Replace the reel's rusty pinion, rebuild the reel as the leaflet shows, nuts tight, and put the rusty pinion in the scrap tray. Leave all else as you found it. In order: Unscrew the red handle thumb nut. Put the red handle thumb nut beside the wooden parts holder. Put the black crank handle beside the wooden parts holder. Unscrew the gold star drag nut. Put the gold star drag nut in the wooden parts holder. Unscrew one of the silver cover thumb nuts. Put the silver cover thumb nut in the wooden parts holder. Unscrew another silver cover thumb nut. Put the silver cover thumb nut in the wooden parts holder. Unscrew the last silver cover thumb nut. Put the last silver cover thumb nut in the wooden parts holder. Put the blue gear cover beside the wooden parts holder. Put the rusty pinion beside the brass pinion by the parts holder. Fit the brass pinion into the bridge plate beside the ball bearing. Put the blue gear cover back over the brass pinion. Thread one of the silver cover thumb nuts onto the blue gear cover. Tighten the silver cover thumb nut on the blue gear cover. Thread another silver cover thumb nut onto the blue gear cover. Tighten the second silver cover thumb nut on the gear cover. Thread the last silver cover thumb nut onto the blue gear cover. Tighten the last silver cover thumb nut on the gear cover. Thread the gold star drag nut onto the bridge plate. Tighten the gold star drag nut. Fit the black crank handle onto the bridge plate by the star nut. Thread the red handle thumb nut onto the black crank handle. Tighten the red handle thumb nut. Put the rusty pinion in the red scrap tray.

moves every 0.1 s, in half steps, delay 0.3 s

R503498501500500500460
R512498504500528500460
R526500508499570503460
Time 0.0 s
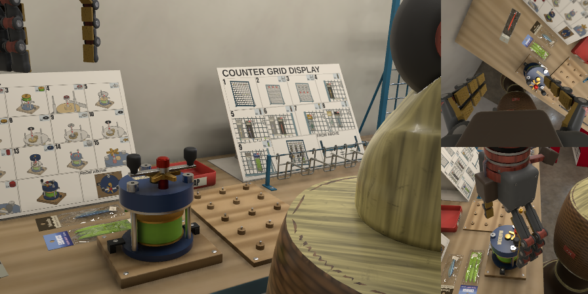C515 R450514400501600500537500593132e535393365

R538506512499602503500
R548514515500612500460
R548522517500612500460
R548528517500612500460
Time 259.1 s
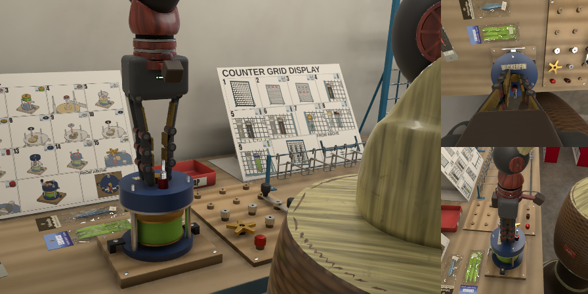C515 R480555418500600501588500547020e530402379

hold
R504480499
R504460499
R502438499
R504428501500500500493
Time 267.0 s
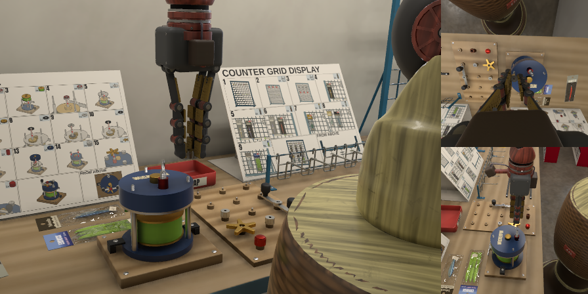C515 R493545419500600501416500446015e543397371

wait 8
R502512499
R502528499
R502540499
R500538500
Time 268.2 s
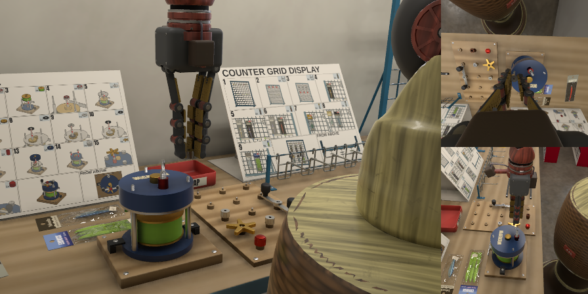C515 R493545419500600501416500446015e543397371

R502528499500500500500
R502518499
hold
R502500499
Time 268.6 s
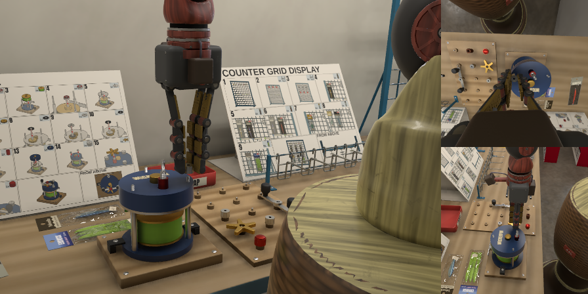C515 R493552419500600500416500446015e539399376

hold
hold
R502500499500546500500
R502500499500592500500
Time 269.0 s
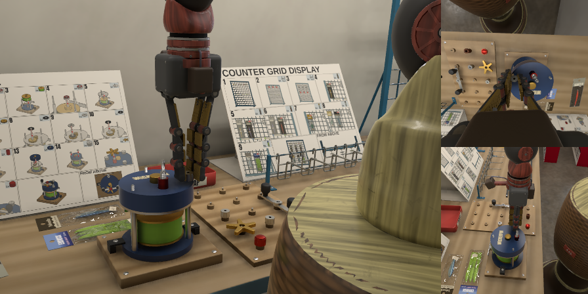C515 R493554419500600500416500446015e537400377

R502500499498618501500
R503500501498620501500
R502500499500620500500
R502500499500618500500
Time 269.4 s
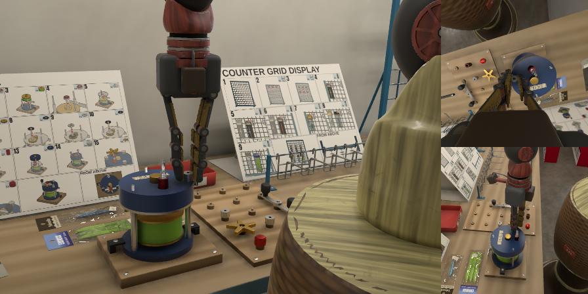C515 R493555419500600500404500473015e537400377

R502500499500618500500
R504500499498620501500
R504500499501620502500
R504500499500620500500
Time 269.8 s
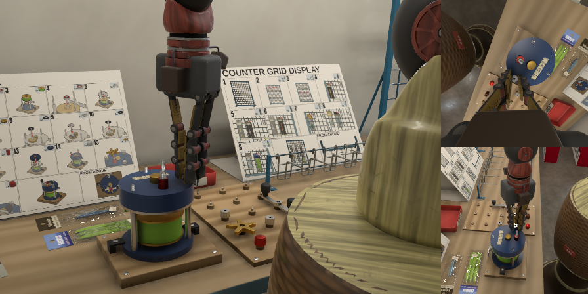C515 R493555419500600500421500561015e537400377

R504500499498620501500
R504500499498620501500
R504500499498620501500
R504498499500620500500
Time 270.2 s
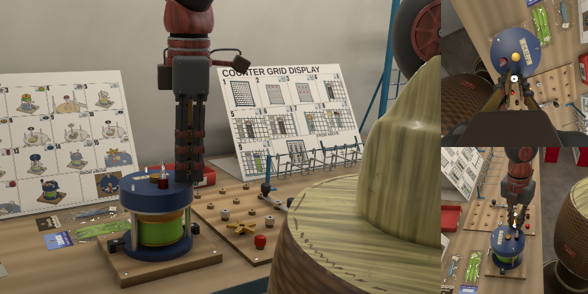C515 R493555419500600500492500600015e537400377

R504498499500620500500
R504498499498618501500
R504498499498618501500
R504498499500618500500
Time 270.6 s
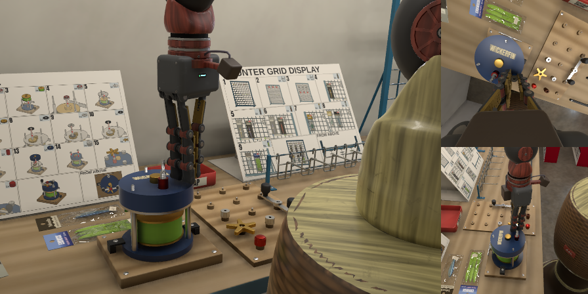C515 R493555419500600500569500572015e537400377

R502498499500618500500
R502498499500618500500
R502498499500618500500
R502498499501618502500
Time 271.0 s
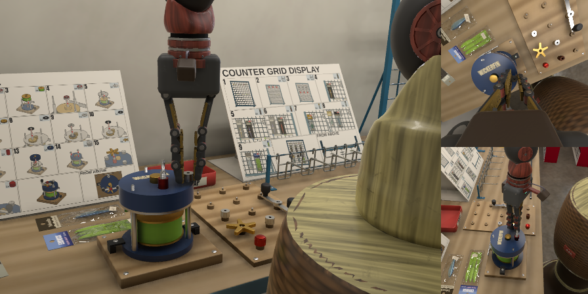C515 R493555419500600500600500497015e538400377

R502498499501618502500
R502498499500618500500
R502498499500618500500
R502498499500620500510
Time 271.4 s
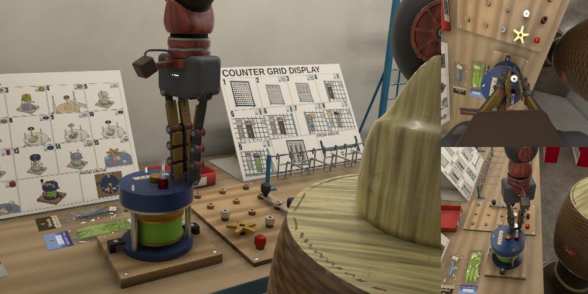C515 R493555419500600500573500431015e537400377

R502498499500620500507
R502498499498610501500
R502498499501572502500
hold
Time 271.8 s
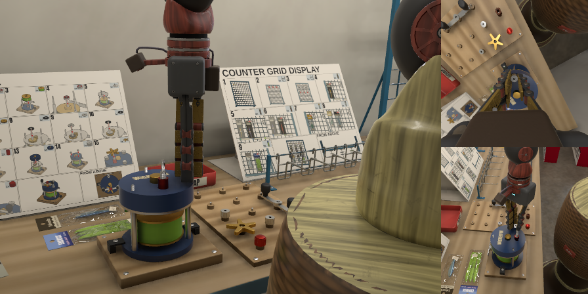C515 R493555419500600500487500401015e537400377

R502496499500504500500
hold
R500496500500500500500
hold
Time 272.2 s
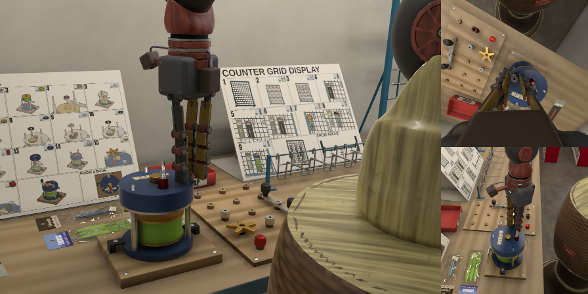C515 R493555419500600500447500415022e537400377

hold
hold
R504498499500454500500
R504498499500408500500
R502498499500384500500
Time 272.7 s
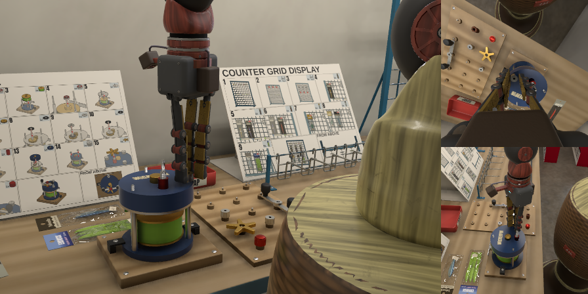C515 R493555419500600500447500415022e537400377

R502496499500382500500
R502498499500380500500
R502498499500380500500
R502498499500382500500
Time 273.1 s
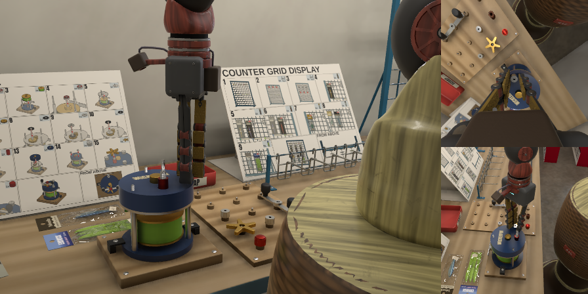C515 R493555419500600500496500400022e537400377

R503496501501382502500
R504496501501382502500
R504496499500382500500
R502498499502382499500
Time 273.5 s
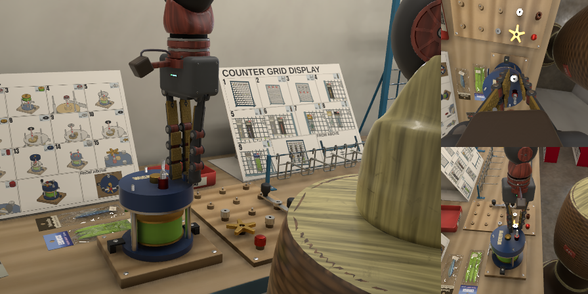C515 R493555419500600500571500430022e537400377

R500498500502382499500
R502498499500382500500
R502496499500382500500
R503498501500382500500
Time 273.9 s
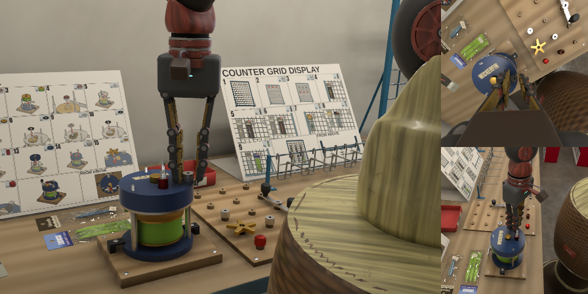C515 R493555419500600500600500506022e538400377

R502498499502382499500
R502498499502382499500
R500496500500380500500
R500496500500382500500
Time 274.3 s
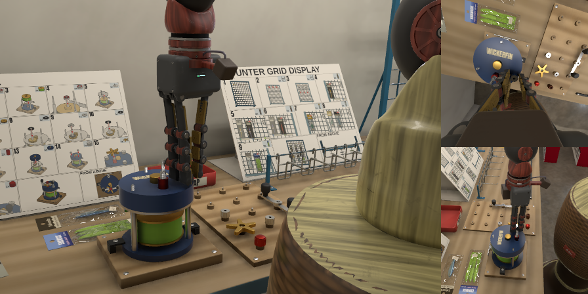C515 R493555419500600500563500578022e538400377

R502498499500382500500
R502498499500382500500
R502498499500382500500
R502496499503382501500
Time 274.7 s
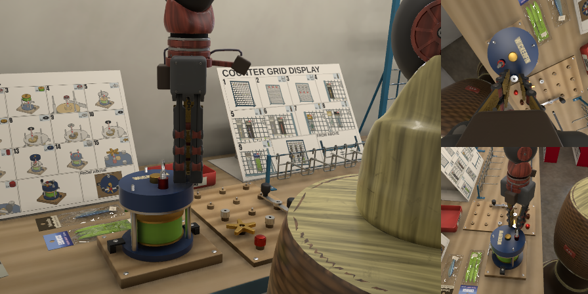C515 R493555419500600500485500599022e537400377

R503496497503382501487
R501496497500382500500
R501498497500388500500
R500498500500428500500
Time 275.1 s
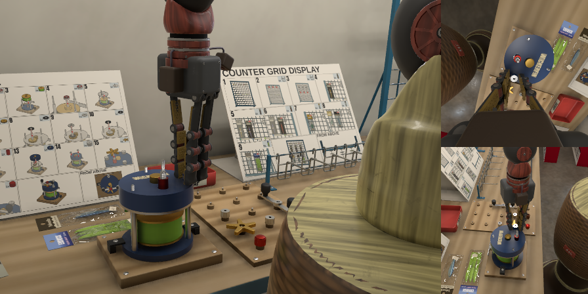C515 R493555419500600500417500555022e537400377

R502498499500470500500
hold
hold
hold
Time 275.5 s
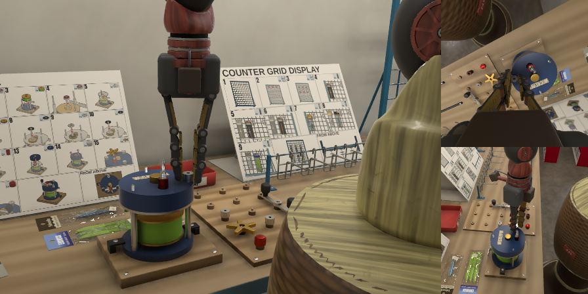C515 R493555419500600500401500486016e538400377

hold
R502498499500544500500
R502498499500586500500
R502498499500608500500
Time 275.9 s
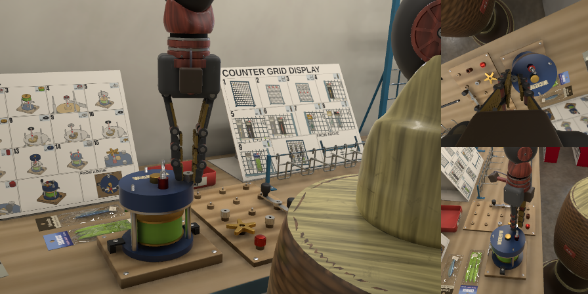C515 R493555419500600500401500484015e537400377

R503498501500610500500
R504498499500610500500
R504498499500610500500
R504498499500610500500
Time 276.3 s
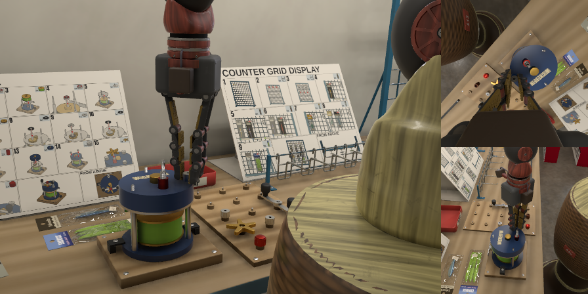C515 R493555419500600500402500522015e538400377

R504498499498610501500
R504498499498610501500
R504498499498612501500
R504498499500610500500
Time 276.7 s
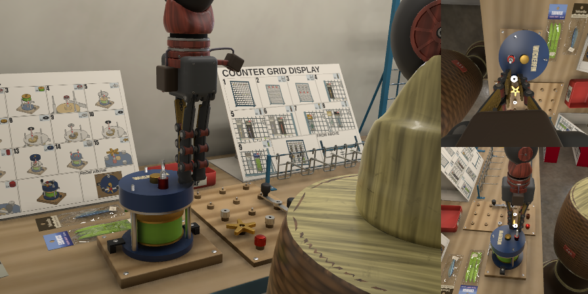C515 R493555419500600500454500589015e538400377

R504498499500610500500
R504498499498610501500
R504498499498612501500
R502498499498610501500
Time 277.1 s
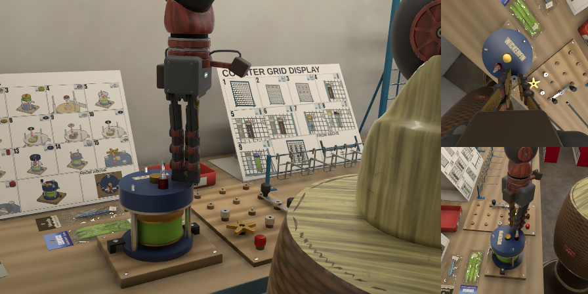C515 R493555419500600500530500595015e538400377

R502498499500610500500
R502498499500610500500
R502498499500610500500
R502498499500610500500
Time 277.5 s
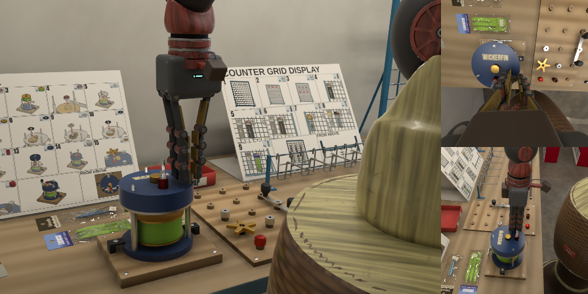C515 R493555419500600500588500547015e538400377

R502498499498610501500
R502498499499610503500
R502498499501610502500
R502498499500610500500
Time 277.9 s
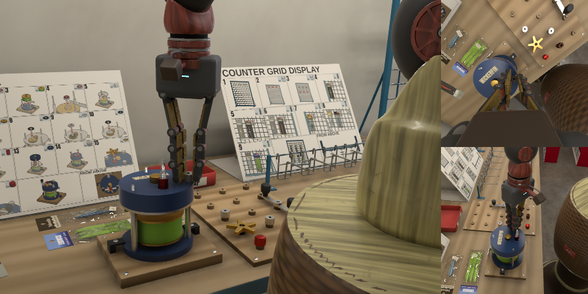C515 R493555419500600500596500472015e537400377

R502498499500610500500
R502498499500610500500
R502498499500610500510
R502498499500612500507
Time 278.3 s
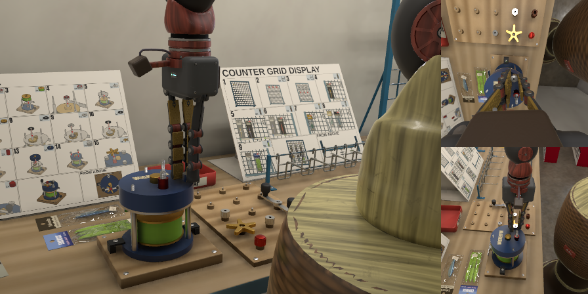C515 R493555419500600500549500413015e538400377

R502498499500604500500
R502498499500568500500
hold
hold
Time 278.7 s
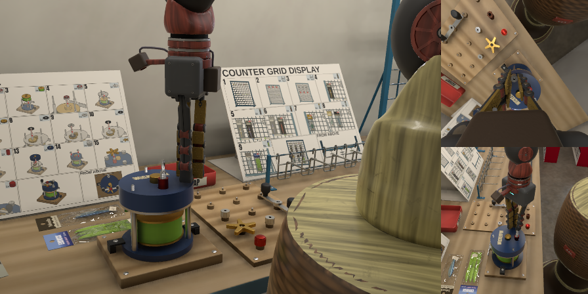C515 R493555419500600500473500404015e537400377

hold
hold
hold
R502496499500454500500
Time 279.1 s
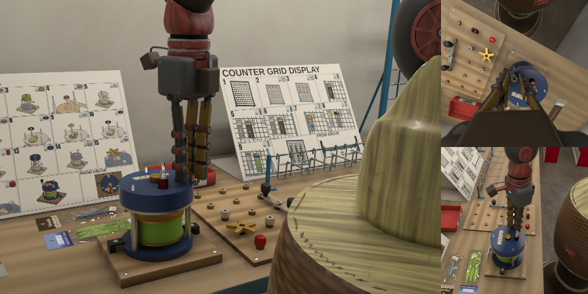C515 R493555419500600500446500416022e537400377

R502496499500408500500
R502498499500384500500
R502498499500382500500
R504498499500382500500
R502496499500382500500
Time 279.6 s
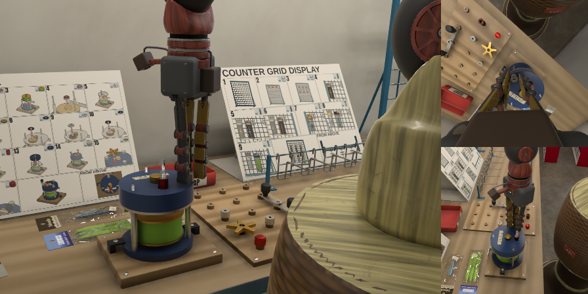C515 R493555419500600500474500404022e537400377

R502496499500382500500
R503496501500382500500
R503498501500382500500
R502498499500382500500
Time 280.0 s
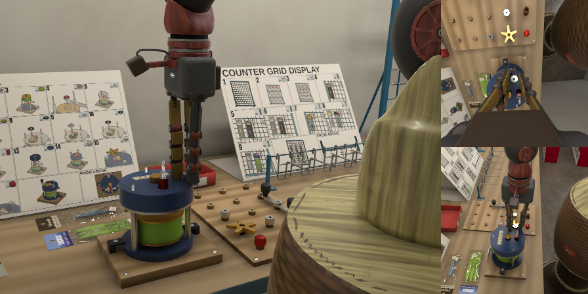C515 R493555419500600500553500415022e537400377

R502498499500380500500
R502498499500380500500
R502498499500382500500
R502496499500382500500
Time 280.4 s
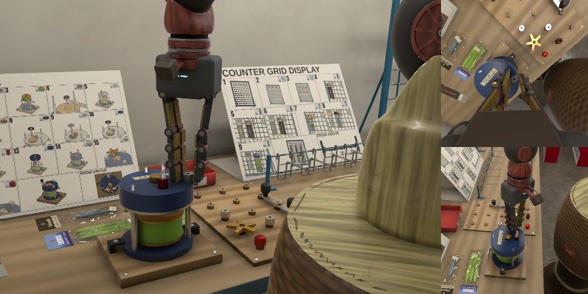C515 R493555419500600500598500483022e537400377

R502496499501382502500
R502496499503382501500
R502498499502382499500
R502498499502382499500
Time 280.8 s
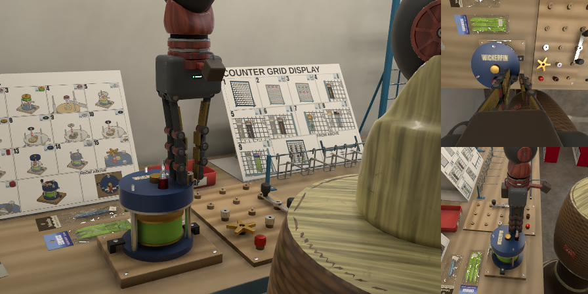C515 R493555419500600500579500562022e537401377

R500498500500382500500
R502498499500382500500
R502498499500382500500
R502498499502382499500
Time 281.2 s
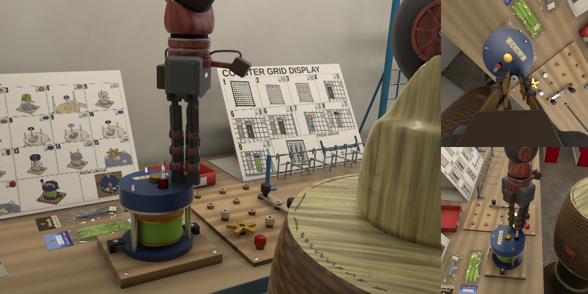C515 R493555419500600500507500600022e537400377

R502496499502382499500
R501496497500380500487
R501496497500382500500
R502498499500390500500
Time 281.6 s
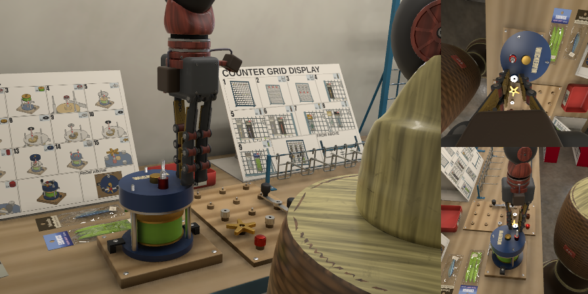C515 R493555419500600500439500579022e537401377

R502498499500428500500
R502498499500470500500
hold
hold
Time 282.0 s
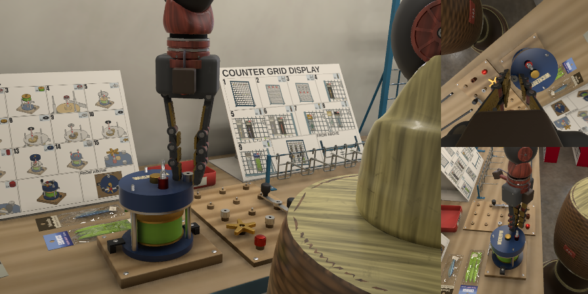C515 R493555419500600500400500499020e537401377

hold
hold
R502496499500546500500
R502496499501592502500
